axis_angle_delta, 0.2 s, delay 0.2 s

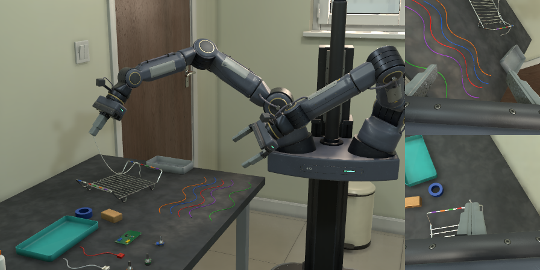R 415 -788 224, 53 -42 -74, -51 -85 12, 0. L 307 -307 152, 4 -81 -58, -77 -40 50, 110. Camera 1938 -66 677, -94 -21 -27, -22 98 -1

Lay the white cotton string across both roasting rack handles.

right position: 4.3 -1.9 -7.6; rotation: 0.00 0.93 -0.38 5.7
left position: 0.0 0.0 0.0
